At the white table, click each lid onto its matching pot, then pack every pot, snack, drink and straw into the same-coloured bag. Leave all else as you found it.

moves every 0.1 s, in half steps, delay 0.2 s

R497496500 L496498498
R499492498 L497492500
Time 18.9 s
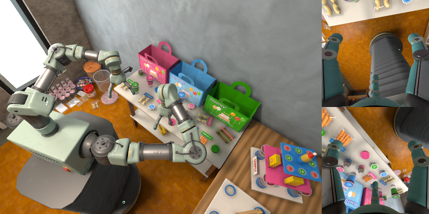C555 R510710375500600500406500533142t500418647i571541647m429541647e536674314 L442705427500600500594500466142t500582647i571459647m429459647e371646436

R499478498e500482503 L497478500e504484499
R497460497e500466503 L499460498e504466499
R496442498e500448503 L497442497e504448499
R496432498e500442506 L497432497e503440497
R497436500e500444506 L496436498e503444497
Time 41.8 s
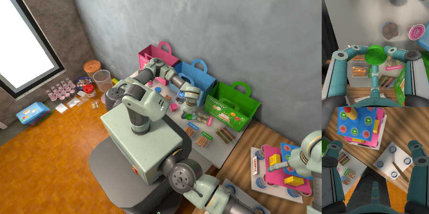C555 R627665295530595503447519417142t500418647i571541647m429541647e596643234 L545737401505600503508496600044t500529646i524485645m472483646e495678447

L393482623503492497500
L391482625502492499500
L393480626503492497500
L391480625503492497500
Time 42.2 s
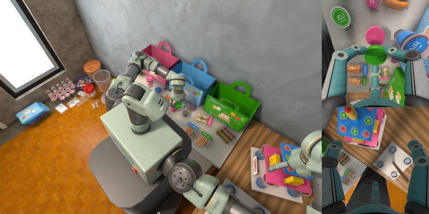C555 R627665295530595503447519417142t500418647i571541647m429541647e596643234 L528734422506600505504495600044t500529646i524485645m472483646e469674457

L393482623503492497500
L393482623502492499500
L393482623502492499500
L393480626503492497500
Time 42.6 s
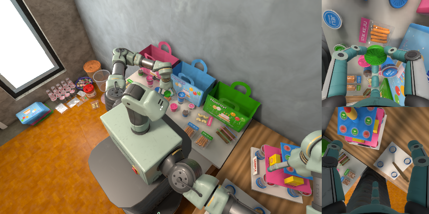C555 R627665295530595503447519417142t500418647i571541647m429541647e596644234 L511731443507600506499494600044t500529646i524485645m472483646e442669459

L393482626502492496500
L393482623502492496500
L393482623502492496500
L393482623503492497500
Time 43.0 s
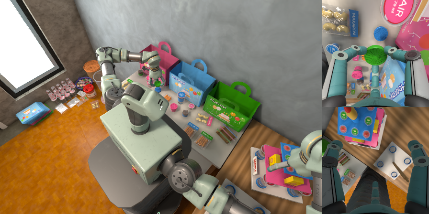C555 R627665295530595503447519417142t500418647i571541647m429541647e596643234 L494729464509599507495494600044t500529646i524485645m472483646e421665455

L394482625503492497500
L396482624503492497500
L397484622503492497500
L406484612503492497500
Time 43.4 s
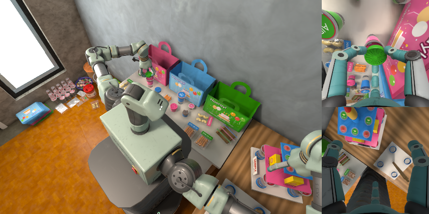C555 R627665295530595503447519417142t500418647i571541647m429541647e596643234 L477726486510599508490493599044t500529646i524485645m472483646e409662450

L417486600503494497500
L434488579503496497500
L449490561
L468492536502498499500
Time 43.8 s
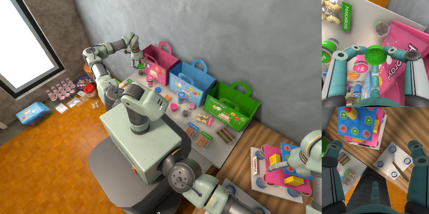C555 R627665295530595503447519417142t500418647i571541647m429541647e596643234 L463724504512599509486493599044t500529646i524485645m472483646e406661449

hold
L495496504
hold
hold
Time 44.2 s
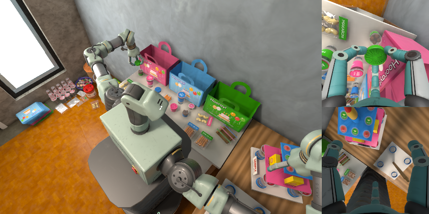C555 R627665295530595503447519417142t500418647i571541647m429541647e596643234 L458723511513599510485492599044t500529646i524485645m472483646e407661449

hold
hold
hold
L502498496
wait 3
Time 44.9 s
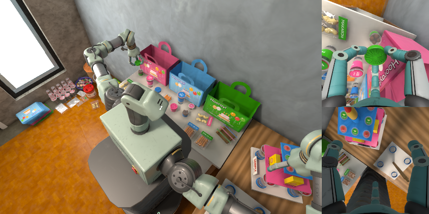C555 R627665295530595503447519417142t500418647i571541647m429541647e596643234 L458723511513599510485492598044t500529646i524485645m472483646e407661449

L497518500
L494540502498500501500
L491560502
L491568502
L494562500500500503500
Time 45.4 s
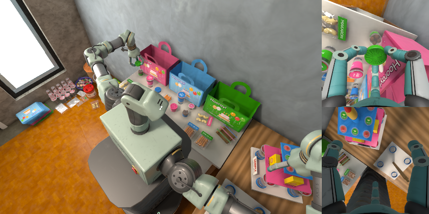C555 R627665295530595503447519417142t500418647i571541647m429541647e596643234 L458726511512599510485492599044t500529646i524485645m472483646e408662449

L497554500500500500500
L499546498509500489500i472518484
L499540498518500479500
L497530497521498476500
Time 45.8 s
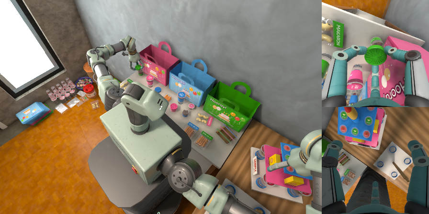C555 R627665295530595503447519417142t500418647i571541647m429541647e596643234 L457737512511599509485493599044t500529646i524485645m472483646e409665450

L499520498515498481500
L504510502509500489500
L510504505
L512500508
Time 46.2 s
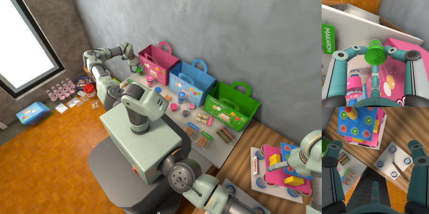C555 R627665295531595503447519417142t500418647i571541647m429541647e596643234 L457743512522596518483485597044t500529646i524486645m472483646e404665447

L512498508
L509496508498500501500
L508496506497500503500
L507498505491500511500e537504521
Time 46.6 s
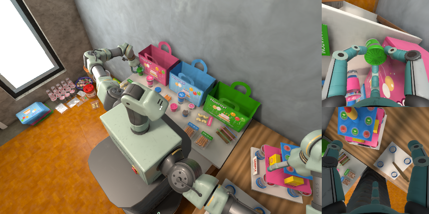C555 R627665295530595503447519417142t500418647i571541647m429541647e596643234 L459744513524595520483484597044t500529646i524486645m472483646e405666448

L508502506485500519500
L508502506480500526500
L508504506477500528500
L508502503478500527500t500474488i470518482m532519483
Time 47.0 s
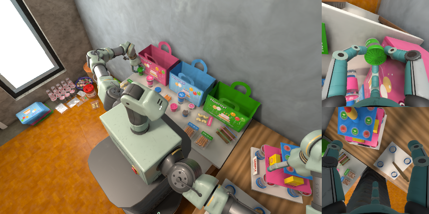C555 R627665295531595503447519417142t500418647i571541647m429541647e596643234 L460744514519597515484488598044t500529646i524486645m472483646e410667450

L507504502481500524500
L503504500488500516500
L499508498
L499512498498500504500
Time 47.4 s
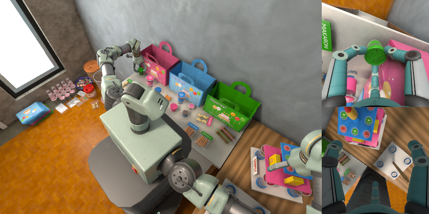C555 R627665295530595503447519417142t500418647i571541647m429541647e596643234 L461745515504600503485497599044t500529646i524486645m472483646e422669455

L499516498
L499520498
L499524498
L499526498498500501500
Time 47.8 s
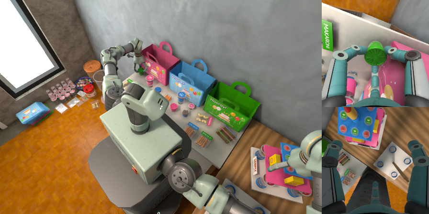C555 R627665295531595503447519417142t500418647i571541647m429541647e596643234 L461746515500600501485499599044t500529646i524486645m472482645e426669456

hold
L497522497
hold
hold
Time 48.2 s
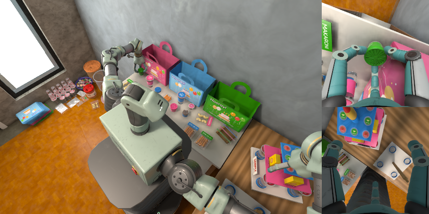C555 R627665295530595503447519417142t500418647i571541647m429541647e596643234 L461747515500600501485499599044t500529645i524486645m472482645e427670456

L497510497i470518483
L497498497t500482493i478513490m523515490
L497498497t500498499i496503499m507506498
Lt500509501i509495501m495498501
Lt500511501i511494501m493497501
